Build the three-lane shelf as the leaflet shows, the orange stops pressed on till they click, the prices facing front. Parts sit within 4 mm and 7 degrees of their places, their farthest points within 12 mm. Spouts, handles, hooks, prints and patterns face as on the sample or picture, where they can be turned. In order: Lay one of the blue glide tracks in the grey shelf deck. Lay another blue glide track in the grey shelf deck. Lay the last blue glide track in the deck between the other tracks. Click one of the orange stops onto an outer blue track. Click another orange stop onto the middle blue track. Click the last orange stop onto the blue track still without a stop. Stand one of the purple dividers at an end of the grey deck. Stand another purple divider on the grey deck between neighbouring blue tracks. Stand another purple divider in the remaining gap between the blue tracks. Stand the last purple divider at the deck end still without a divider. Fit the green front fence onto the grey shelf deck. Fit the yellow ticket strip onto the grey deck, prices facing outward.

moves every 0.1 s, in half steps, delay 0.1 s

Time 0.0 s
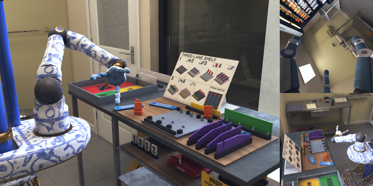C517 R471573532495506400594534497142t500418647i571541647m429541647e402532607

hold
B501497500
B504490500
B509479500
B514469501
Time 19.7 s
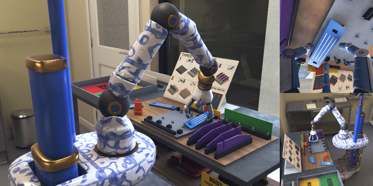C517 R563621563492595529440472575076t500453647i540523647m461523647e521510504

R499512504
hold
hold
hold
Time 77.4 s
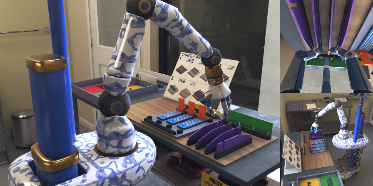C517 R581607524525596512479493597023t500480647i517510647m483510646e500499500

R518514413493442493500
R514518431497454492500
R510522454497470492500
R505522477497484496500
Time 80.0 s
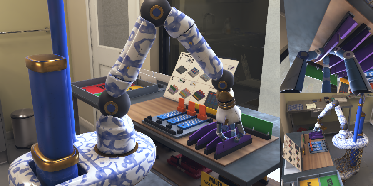C517 R584622505525595519440500580013t500486647i513507647m487508647e512504490

Rt500506500i495497500m505497500
Rt500500499i499499499m506496499
Rm507495499
Rt500509496i491494495m509494495
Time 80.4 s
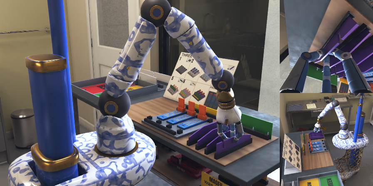C517 R584622505525595519440500580007t500488648i510506648m490506648e512504490

R500494500t500520490i479487486m519488485
R500486500t500528483i470483476m527483474
R500470502t500528481i471481474m529481472
R499452504m528481474
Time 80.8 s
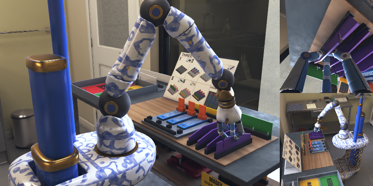C517 R584620505525595518440500580000t500490647i506505645m495505646e510502491

R492436513t500527482i472481475m527481474
R485430524498500498500
R474434544494500499500
R464442562494502499500
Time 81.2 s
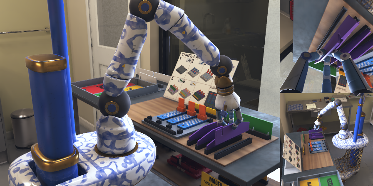C517 R582608508525595518440501580000t500490646i506505645m495505646e501499493

R456452575494502499500
R451464584
R450480588
R450494588504498501500
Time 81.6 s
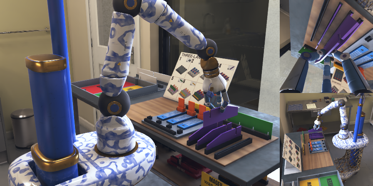C517 R572597526527596513441506580000t500490646i506505645m495505646e487496497

R450510588507498503500i473480475m526480474
R449526584507498503500
R457540577507500503500
R464546562
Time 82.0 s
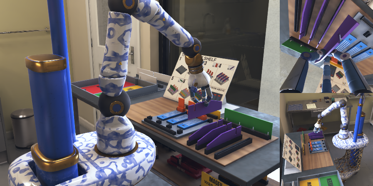C517 R561600545525595516440503580000t500490646i506505645m495505646e488496500

R474548542504500501500
R483544525
R494534511
R499522504m525479475
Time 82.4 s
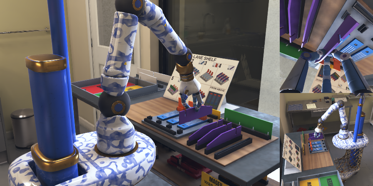C517 R556609553525595518440500580000t500490646i506505645m495505646e492497502

R500510500
hold
Ri472482474m528482473
hold
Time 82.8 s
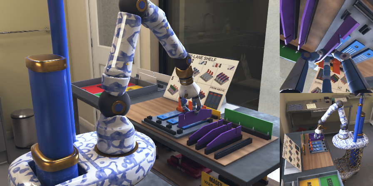C517 R556612553525595518440500580000t500490646i506505645m495505646e494498504

hold
R500502498
R500506498498498500500
R500510498
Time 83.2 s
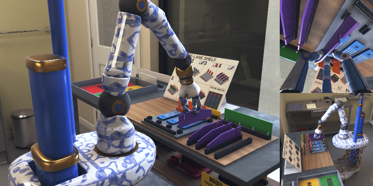C517 R556613553525595518440500580000t500490646i506505645m495505646e495498504

R500512498
R500514498
R502516500
R500518500
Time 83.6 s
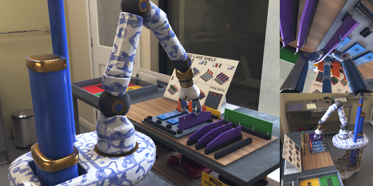C517 R556616553524595518439501580000t500490646i505505645m495505646e497499505

R500520500
R502520502
R500518502498500500500
R500514500
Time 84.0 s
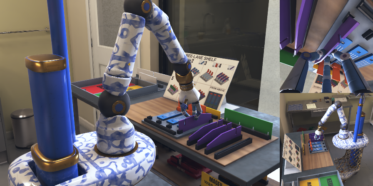C517 R556619553525595518440501580000t500491646i505505645m495505646e499499506

hold
hold
R500504500t500514493i485490490m516490489
R500500500t500499500i499500500m501500500
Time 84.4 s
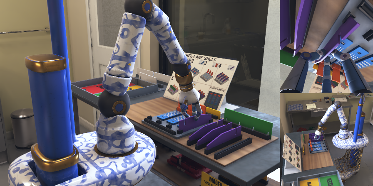C517 R556619553525595517440501580000t500491646i505505645m495505646e499499506

Ri501500500m499500500
R500500500t500499499i501500499m499500499
R500494500t500499499i501500499m499500499
R500482498t500498499i502501499m498501499
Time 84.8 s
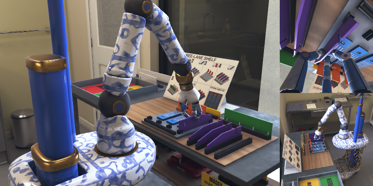C517 R556618553525595517440501580006t500487647i507507645m493507646e498499506

R500462498t500492500i507503500m492504500
R503448495t500492500i510504501m490504500
R512448482497500505500t500495501i508502502m492502501
R523460466493500509500t500499500i504501501
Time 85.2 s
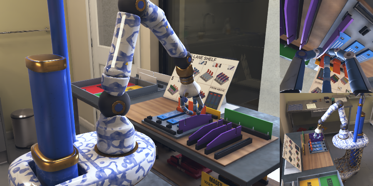C517 R557609551523596516440502580022t500480646i516510646m484510646e493497502

R541480446490500516500t500501500
R550500428487500520500
R555514421485502520500
R554520424485502520500
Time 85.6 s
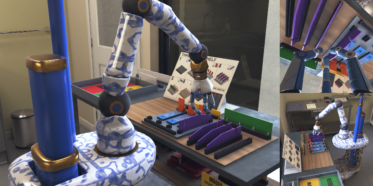C517 R567608536510599507440500580023t500481646i517510646m483510647e501499501

R542524439486500518500
R528528458490500514500
R515524478
R507518491498500500500
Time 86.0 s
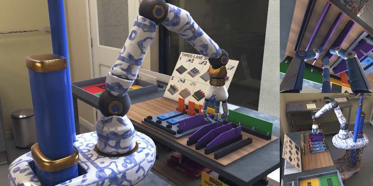C517 R573613526499600501440499580022t500481646i517510646m483510647e512504501

R502510498
hold
hold
hold
R500506500498500500500
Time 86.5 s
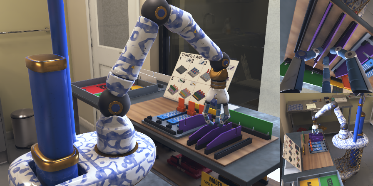C517 R574614526500600500440500580022t500481646i517510646m483510647e513504501

R500514500
R500522500
R500528500
R500524500
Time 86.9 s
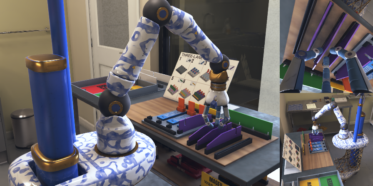C517 R574617526500600499440500580022t500481646i517510646m483510647e514505502

R500516500
R500506500
hold
hold
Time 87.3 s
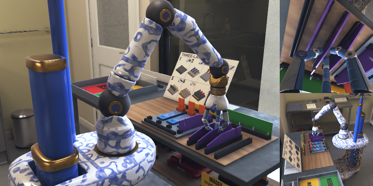C517 R574621526500600499440500580022t500481646i517510646m483510647e516506502

R500502500t500503500i498499500m502499500
R500504500t500505500i496498500m504498500
Rm504498500
Rt500505500i496497500m505497500
Rt500505500i496497500m505497500
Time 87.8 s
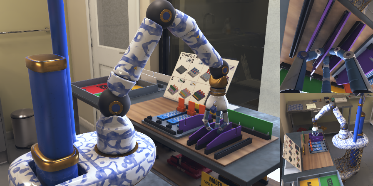C517 R574622526500600499440500580015t500485646i513508646m486508647e517506502

Rt500505500i496497500m505497500
Rt500499500i496497500m505497500
Rt500499500i495497500m500500499
R500496500i494497499
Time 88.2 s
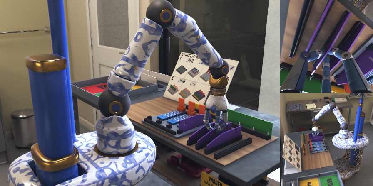C517 R574622526500600499440500580008t500487647i510506647m491506648e517506502

R500486500i494497499
R500468500t500507496i493495495m508495496
R500452500500502500500t500517491i482489486m521488488
R498438502500506500500t500525484i473483475m529483477
